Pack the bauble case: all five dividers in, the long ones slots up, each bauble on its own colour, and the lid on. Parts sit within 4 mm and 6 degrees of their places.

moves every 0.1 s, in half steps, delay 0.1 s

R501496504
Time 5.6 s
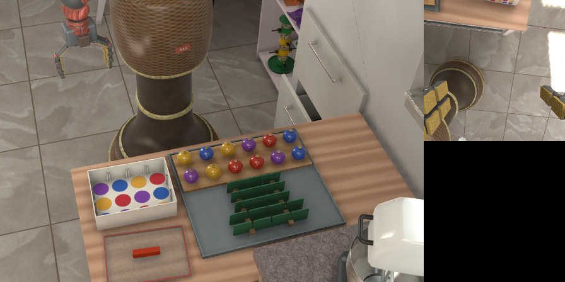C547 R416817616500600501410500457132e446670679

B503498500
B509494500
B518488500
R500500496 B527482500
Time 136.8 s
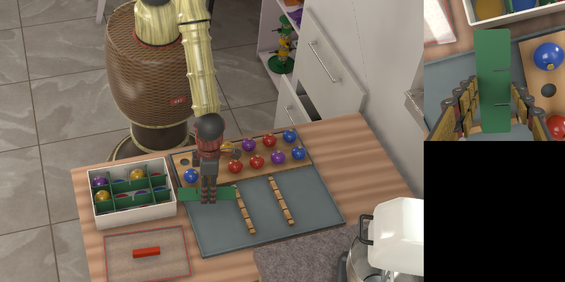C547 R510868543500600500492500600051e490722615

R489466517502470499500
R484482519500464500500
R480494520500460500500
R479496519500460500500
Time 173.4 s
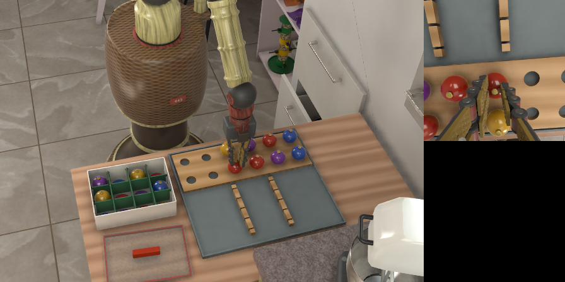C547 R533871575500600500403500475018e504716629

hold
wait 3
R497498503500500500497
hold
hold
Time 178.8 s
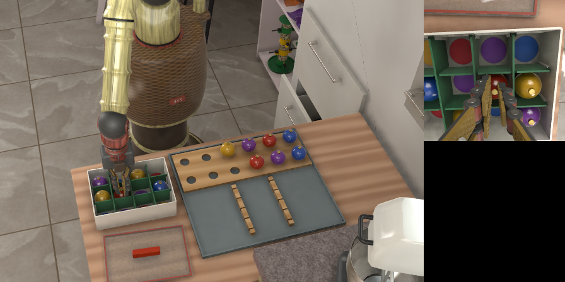C547 R445872546500600501403500475010e455723613

Re498498488
hold
hold
hold
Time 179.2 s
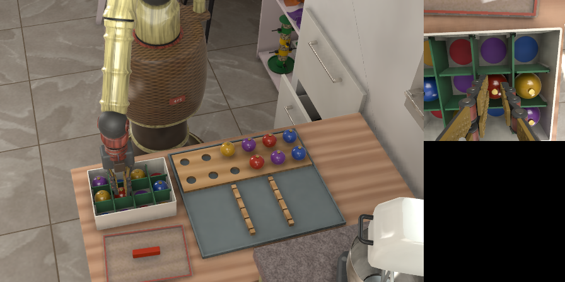C547 R445873546500600501403500475019e454723613

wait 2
R501484502
R503470503
R515448511
R533438526
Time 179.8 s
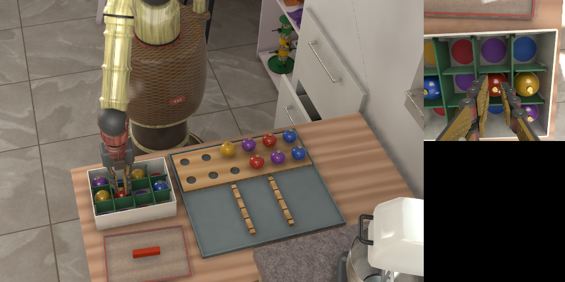C547 R446868546500600501403500475019e455719616

R562446539
R582470552
R593488559
R594494561
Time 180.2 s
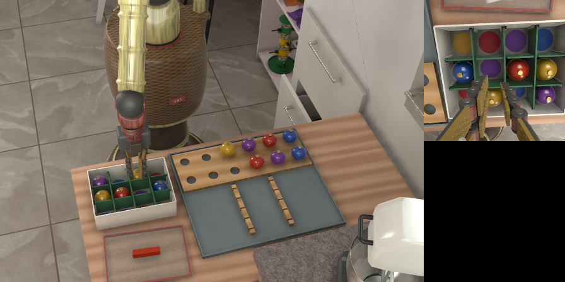C547 R462860556499600500403500475019e464711624

R593496559499500498500
R594496561
R594498561
R594498561
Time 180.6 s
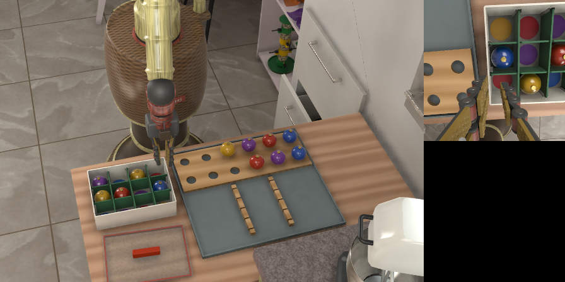C547 R481860568499600500403499475019e474707631

R594498561
R594496561
R593496559
R593496559
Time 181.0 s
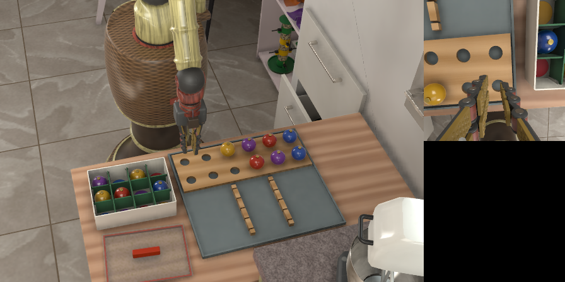C547 R499860579499600500403499475019e482704636

R593498559
R590500558
R585506553
R572514548
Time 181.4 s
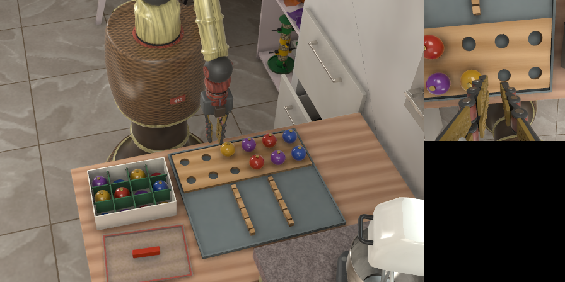C547 R520861592499600500403499475019e494703643

R546518532
R523518515
R506512504
R498504501
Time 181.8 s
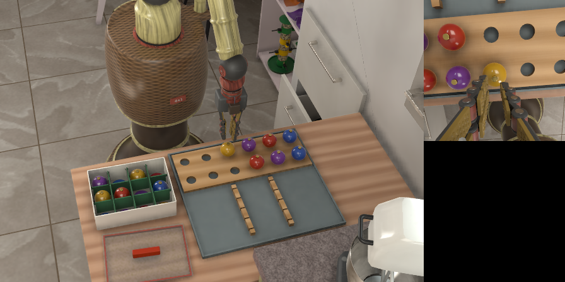C547 R527865597499600500403499475019e499705643

hold
R498496501
hold
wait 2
R496498500
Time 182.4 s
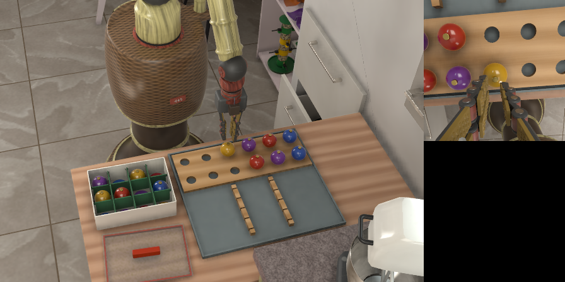C547 R527865597500600500403500475019e499705643

hold
R496496500
hold
hold
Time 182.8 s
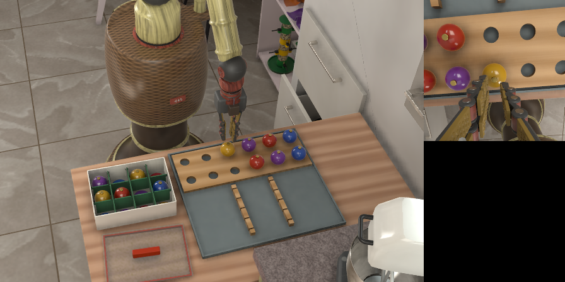C547 R527865596500600500403500475019e499705643

R498504501
R498512501
R499520503
R498520501
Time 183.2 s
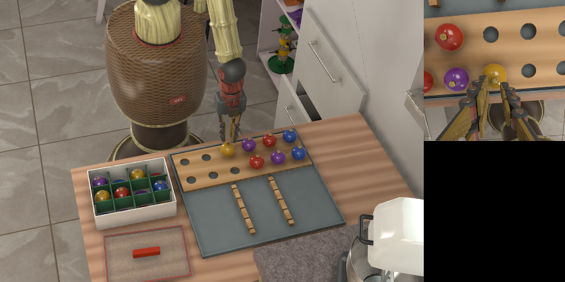C547 R527867596500600500403500475019e499706642

R498516501
R498512501
hold
hold
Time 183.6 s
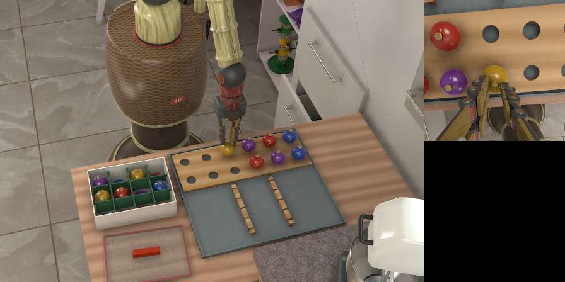C547 R527871596500600500403500475019e501709639

hold
R496498501500500500490
hold
hold
R498496501
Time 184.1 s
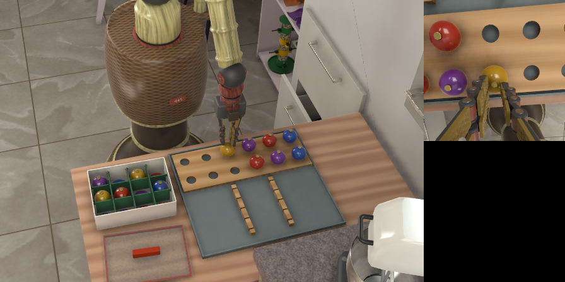C547 R527871597500600500403500475019e501709639

hold
hold
hold
R498498501500500500497
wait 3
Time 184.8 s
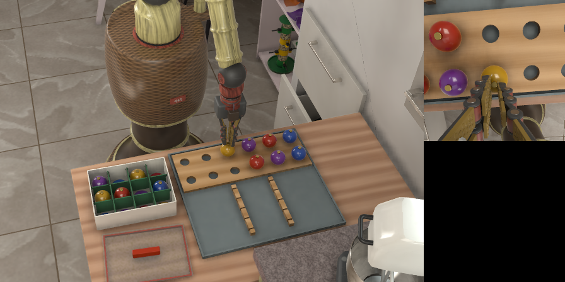C547 R527871596500600500403500475010e501709639

hold
hold
hold
R498486501
R498470501
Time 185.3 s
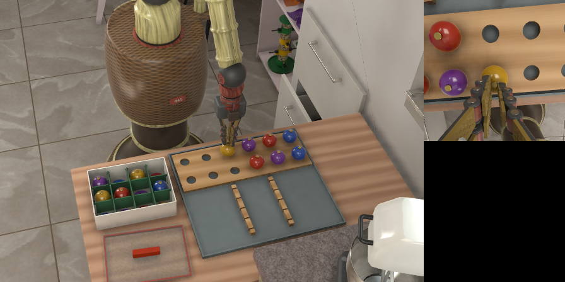C547 R527870596500600500403500475010e501709640

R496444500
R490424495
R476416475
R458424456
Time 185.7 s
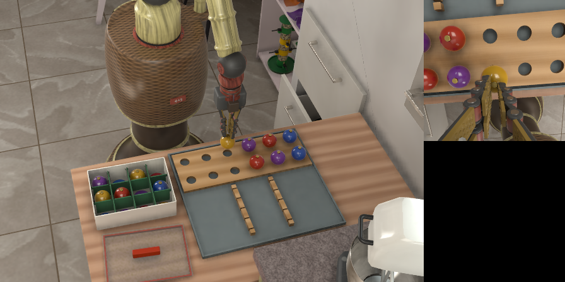C547 R525857595500600500403500475010e495701647

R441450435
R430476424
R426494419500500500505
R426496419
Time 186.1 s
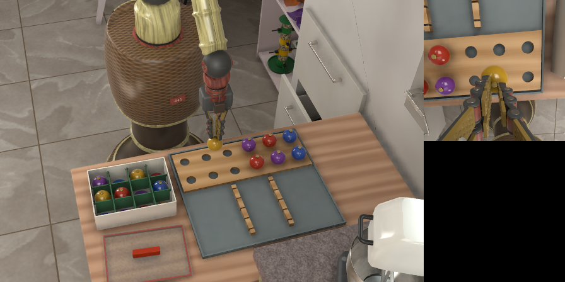C547 R512850579501600501403501475011e487701642

R426498423
R425496422
R425498422
R426498419
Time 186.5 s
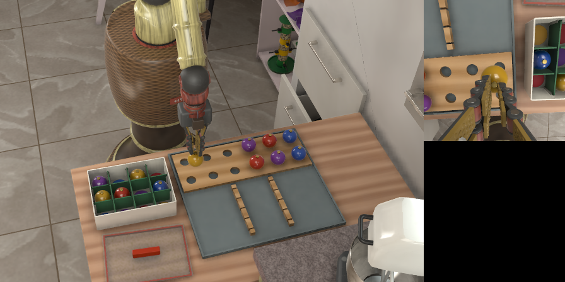C547 R496850562501600501403501475010e480705633

R427500421
R430502422
R437508430
R446516442
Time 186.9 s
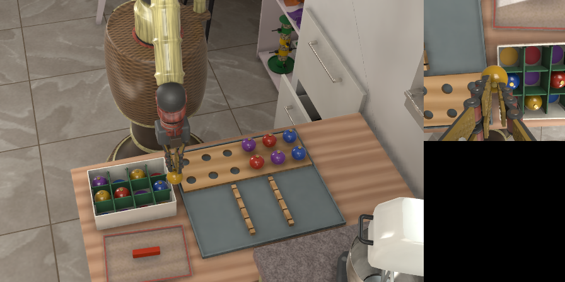C547 R483851548501600501403501475010e475710626

R465522464
R484522485
R497512499
Re504504481
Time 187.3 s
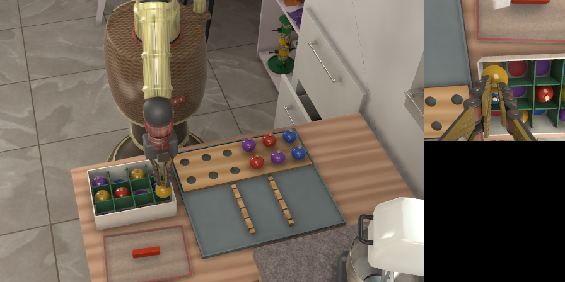C547 R477856540501600501403501475010e471716619

hold
hold
hold
hold
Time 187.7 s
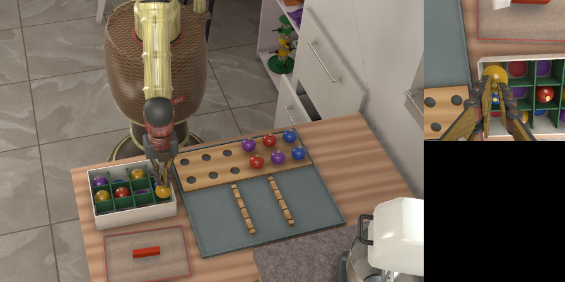C547 R477856541500600500403500475010e471715618

hold
R501496504
R504496505
hold
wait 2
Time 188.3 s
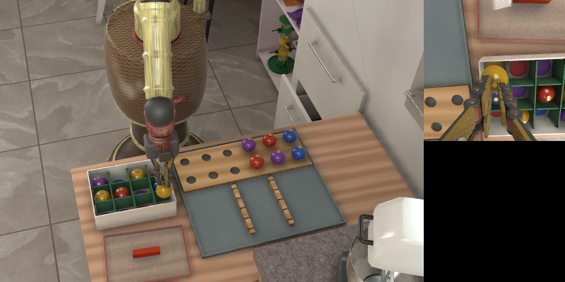C547 R477856541500600500403500475010e472715618

R499506503
R499518503
R501536502
R501548502
R501554502
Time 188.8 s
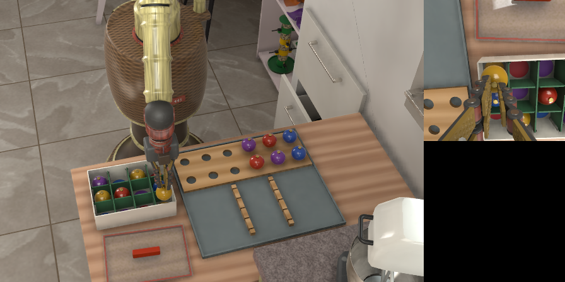C547 R477862541500600500403500475010e472719615

R500550504
R501534502
R501520502500500500510
R501504502498500501509
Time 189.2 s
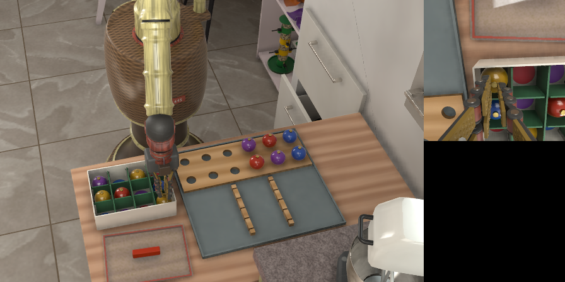C547 R477872541500600500403500475010e472724611

hold
R501496504500500500500
hold
hold
